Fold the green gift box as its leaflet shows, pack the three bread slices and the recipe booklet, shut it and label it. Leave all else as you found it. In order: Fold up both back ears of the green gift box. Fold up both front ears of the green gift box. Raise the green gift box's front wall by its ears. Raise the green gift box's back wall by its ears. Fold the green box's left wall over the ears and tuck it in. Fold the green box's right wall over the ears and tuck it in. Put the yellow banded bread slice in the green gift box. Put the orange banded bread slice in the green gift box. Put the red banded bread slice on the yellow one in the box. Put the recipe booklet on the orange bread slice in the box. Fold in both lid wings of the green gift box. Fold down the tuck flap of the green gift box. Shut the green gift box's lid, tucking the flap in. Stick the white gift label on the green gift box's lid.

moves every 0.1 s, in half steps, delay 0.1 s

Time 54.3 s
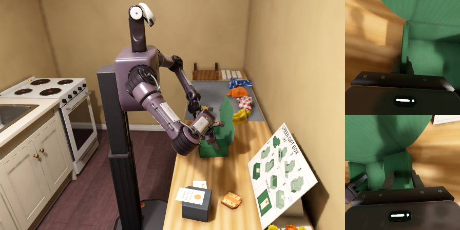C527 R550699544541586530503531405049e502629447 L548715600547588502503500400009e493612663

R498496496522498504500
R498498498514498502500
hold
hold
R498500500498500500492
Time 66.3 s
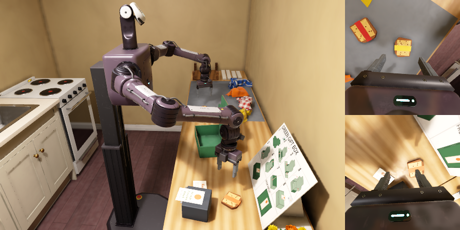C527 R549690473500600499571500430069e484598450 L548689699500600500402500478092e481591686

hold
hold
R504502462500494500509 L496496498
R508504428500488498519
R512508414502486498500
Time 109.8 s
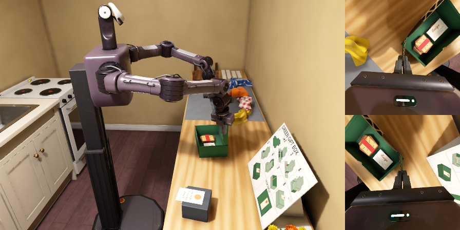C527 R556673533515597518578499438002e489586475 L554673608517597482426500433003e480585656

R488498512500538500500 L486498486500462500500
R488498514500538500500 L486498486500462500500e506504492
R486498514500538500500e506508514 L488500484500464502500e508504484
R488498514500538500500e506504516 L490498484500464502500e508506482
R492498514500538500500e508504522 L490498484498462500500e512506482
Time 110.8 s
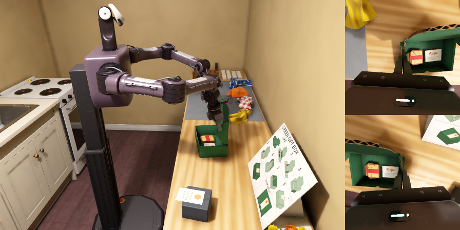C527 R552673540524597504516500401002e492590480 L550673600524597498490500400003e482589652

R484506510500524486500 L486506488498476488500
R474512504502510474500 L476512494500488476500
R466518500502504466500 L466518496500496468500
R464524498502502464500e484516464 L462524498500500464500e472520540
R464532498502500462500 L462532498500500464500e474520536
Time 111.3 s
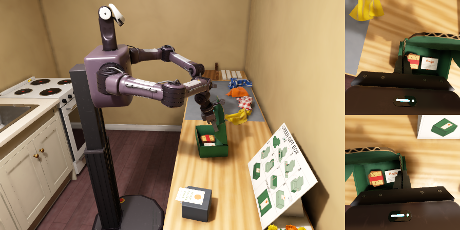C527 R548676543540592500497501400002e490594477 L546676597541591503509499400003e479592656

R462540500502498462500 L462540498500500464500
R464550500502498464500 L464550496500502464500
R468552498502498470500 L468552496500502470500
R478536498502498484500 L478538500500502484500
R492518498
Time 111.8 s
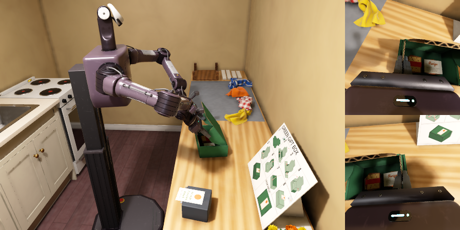C527 R539686542571570501498504400003e486600470 L537686597571570503509496400003e472599664

R498506500500500504500
hold
hold
L498500500500500500500
hold
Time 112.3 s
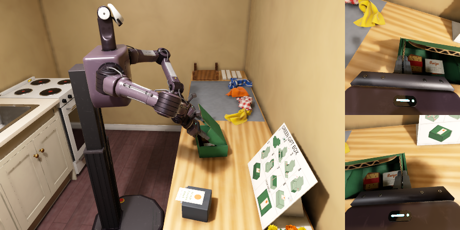C527 R538687542573568501498504400002e486600470 L536687597573568503508496400003e472599664

L500498500
hold
L500498500500500500520
hold
hold
hold
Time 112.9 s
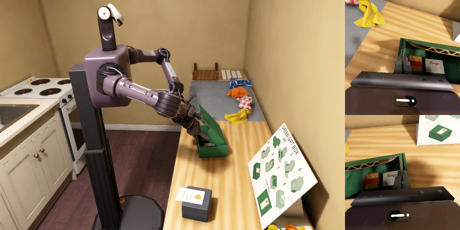C527 R538687542573568502498504400002e486600470 L536687597573568503508496400003e472599664

hold
hold
L496498500
L476482502498502504500
L454462508498504502500
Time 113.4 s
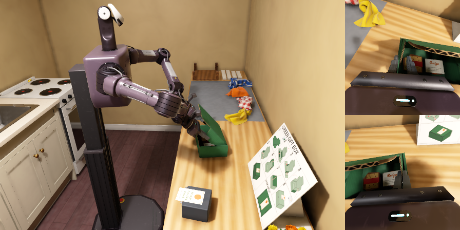C527 R538687542573568502498504400002e486600470 L535687597573569503508496400023e472599664

L464458514500512494500
L488468518502522484503
Re500502504 L506476518500528480500e476454528
L510480518500530480500e472476526
L510478518500530478500e466492526
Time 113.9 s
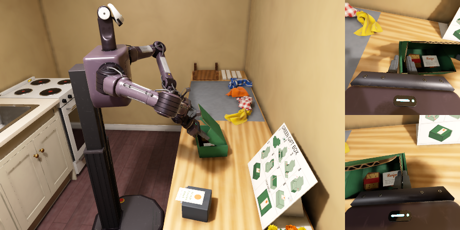C527 R538687542573568502498504400002e486600470 L530678601578561489490496401023e465589673

L512478518500530478500e464506528
L510480518500530478500e460514528
L508480516500528478500e458518526
L506480514500528478500e460518522
L506480512502530478503e464516518
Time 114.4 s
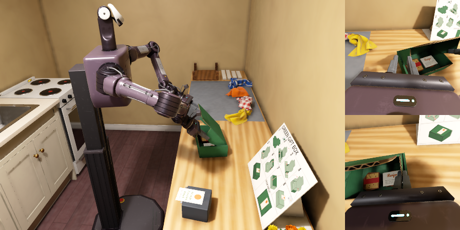C527 R538687542573568501498504400002e486600470 L533673606583545467463501407026e454590681

L506482510502530478500e470512514
L504484506500530480500e480512508
L502484502500530480500e484512506
L500486500500530480500e490516502
L498486500500530480500e490516502
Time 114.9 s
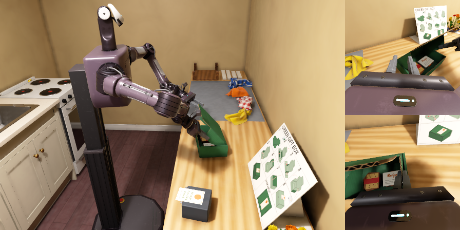C527 R538687542573568501498504400002e486600470 L535668608577529444439512422029e445594685

R500504498 L498486498500530480500e498516498
L496488496500528480500e502518496
L496486494500528480500e506518494
L494488494500530480500
L494488492500530478500
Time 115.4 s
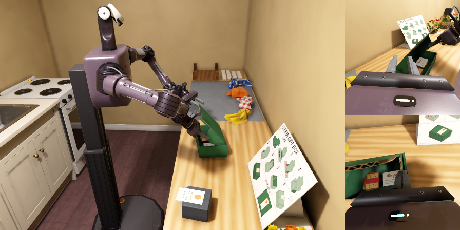C527 R538687542573568501498504400002e486600470 L534665608563515424423525441029e444598686

L494490492502530480500
L494490492502530480500
L494488492500528480500
L492492490500528480503
L492492488500530480500
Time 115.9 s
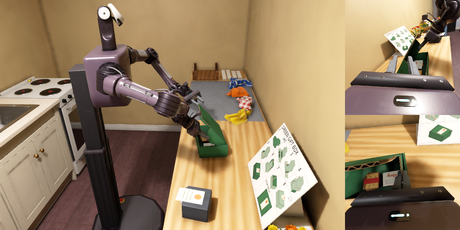C527 R538687542573568501498504400002e486600470 L533663606541505409416541464029e449601682

L492490488500530480500
L492492488500528480500
L490492490500528480500
L490492490502530480500
L490494488502528480500
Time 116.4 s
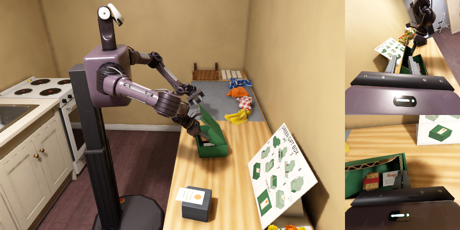C527 R538687542573568501498504400002e486600470 L531661604515500401419558488032e456607676

L492496472500518486500
L496498454500508494495
L500496444
L500498446
L500498462
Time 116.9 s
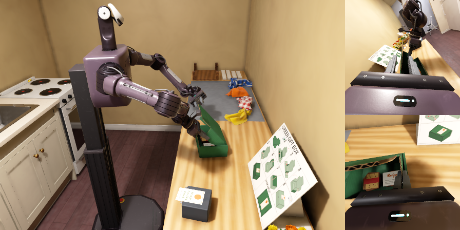C527 R538687542573568502498504400002e486600470 L530660594503500400424564498032e462609671

hold
hold
L498498500500500500474
hold
hold
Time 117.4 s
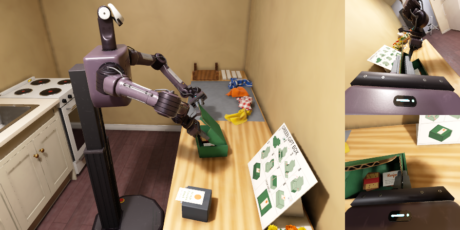C527 R538687542573568502498504400002e486600470 L531660591503500400423564498006e464609670

hold
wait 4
L500500496
L502500496
L504500496
L502500496
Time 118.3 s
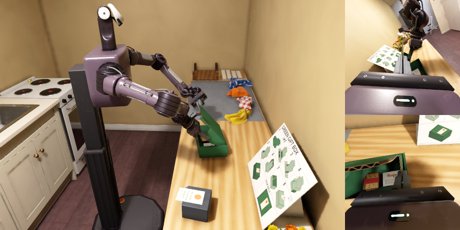C527 R538687542573568501498504400002e486600470 L531660591503500400423564498002e464609669

hold
hold
R498500498500500500500
hold
hold
R498498498
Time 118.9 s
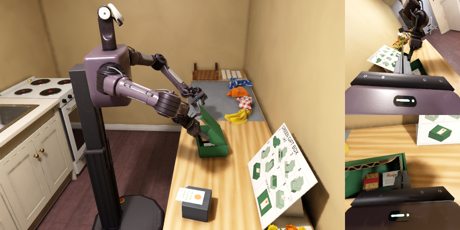C527 R538687542573568501498504400002e486600470 L531660591502500400423564498002e464609669

R498498498500500500500
hold
hold
hold
R498498498500500500520
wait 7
L498500496
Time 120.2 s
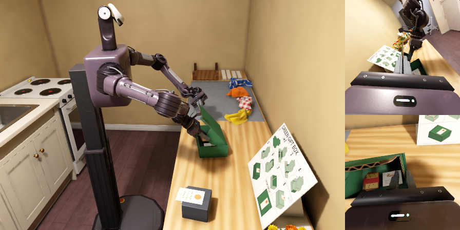C527 R538687542573568501498504400022e486600470 L531660591502500400423564498002e464609669

hold
R494496498
R472476490500498504500
R450454478498494506497 L496502498500498500500
R462452448494486510500 L488510496500498490500
R490462424488478514500 L478518496500498478500
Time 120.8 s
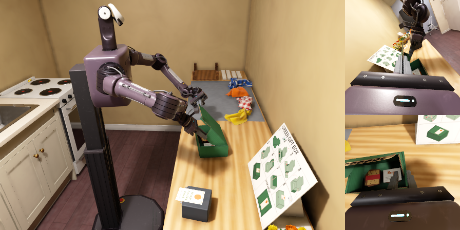C527 R532682540571570502500503400022e483600465 L531660591503500400424564498002e464609669

R508472432486472516497 L474524496502498474500
R518480454486472518495 L474526496502500474500
R524486484486472518500 L474528498500500472500
R532488512486472518500 L474530500500500468500
R536490532484470518500 L478528500500500466500
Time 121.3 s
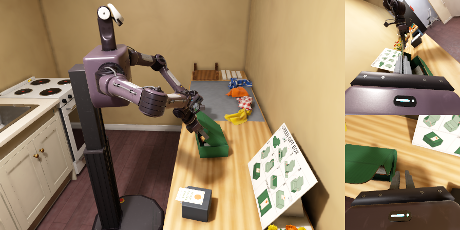C527 R534675527559581509525493403014e474589452 L525667590503500400441581498002e463611669

R538492542484470518496 L480528500500500464500
R536496546486472518500 L482526500502500462500
R534496548486472516500e546482572 L484522498502500462500
R532502550486472516500 L488520498500500462500
R530508554484472516497 L490518498500500462500
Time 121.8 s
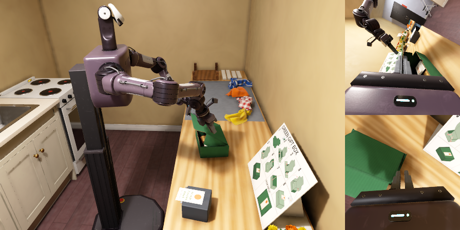C527 R545674538541591511553487416010e485584467 L520674590503500400470595499002e464614667

R526516562484472518500 L492514498500500462500
R522524566486472518500 L494512500500500462500
R518532570486470516500 L498512498500500462500
R514538572486472516495 L498512498500500462500
R510534564488476514500e502524634 L498508498500500466500
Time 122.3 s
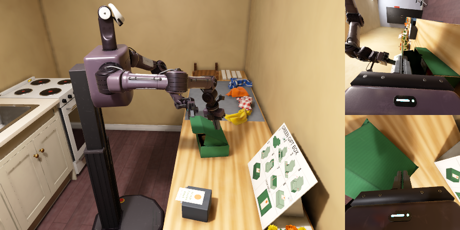C527 R552680555522597506576487436004e495586495 L519679590503500400504600500002e464620663

R508526550490482510500e490518622 L498504496500500474500
R510522542492484508500 L498504496500500476500
R502522532494486506500 L498504496500500474500e494520490
R490524514 L500508496500500468500
R486518500 L502508496500498464500e492526486
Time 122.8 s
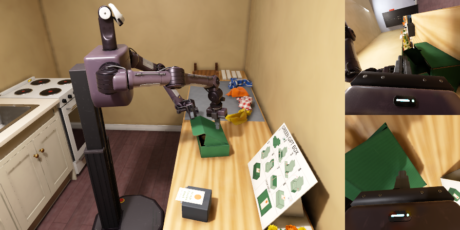C527 R555688570510599500588491453000e492592526 L520682591503500400530595501002e464623660

R490508492 L502508494500498462500e490526484
L504506494500500462500
L506506496500500462500
R494504496 L506506496500498462500
L508506496500498462500e494526476
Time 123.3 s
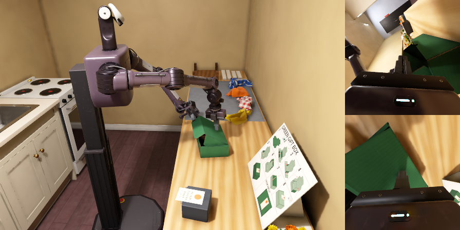C527 R554690570511599500588490453000e492593526 L522686591503500400560580502002e462629656

L508504496500498462500e494524478
L508504496500498464500e494524474
L506500496500500474514
L500498496498500488500
hold
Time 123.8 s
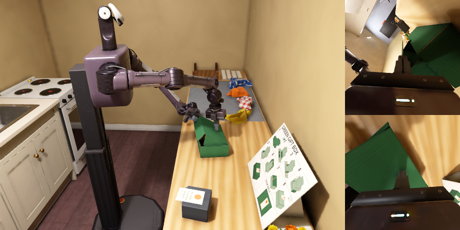C527 R554690571511599500588490453000e492593527 L524688591503500400582558503002e461634650

hold
hold
hold
L494490494500498506508
L482484494500500520500e506470534
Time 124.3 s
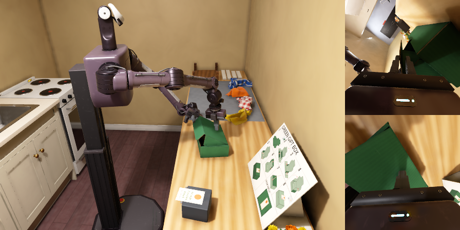C527 R554690571511599500588490453000e492594527 L524688591503499400583556502017e461635650

L476478498500500528500
L476472502500500532500
L480476520500500526500
L488484548500500514500
L490482546502498502484
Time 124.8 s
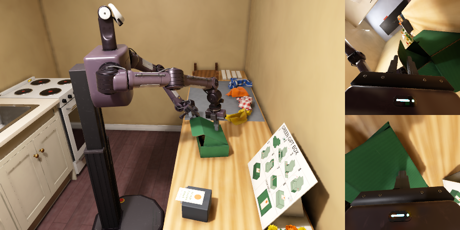C527 R554691570511599500588491453000e492594527 L520683592503500400567574502025e462625661

L488476524508494494500
L488470504512490490500
L488470492514486490500e518408534
L490480474518480492485e506408534
L492490452522476492500e494424530
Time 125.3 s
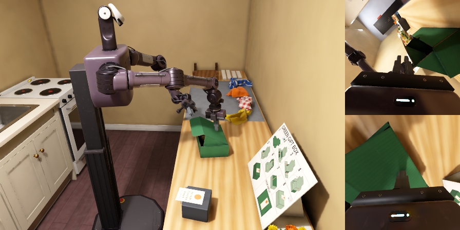C527 R554691570510599500588491453000e492594526 L518677599511507401570570513007e464608670

L496496434524476494500e494446518
L498500424524478494500e496468510
L500502422524478494500e498488504
L500502436520480496500e500500500
L498500466510488498500e502504498
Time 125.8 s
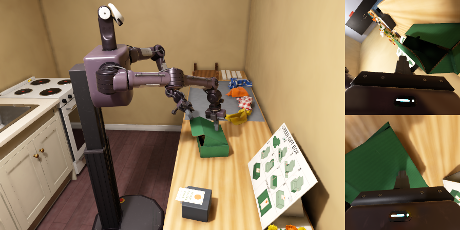C527 R554691570511599500588491453000e492594527 L517676582534526410568560543000e462595675

Le502504498
hold
hold
R498500492500502500500 L510522492504500492500e502530492
R502500490500504500500 L520544488506500482500e504556484
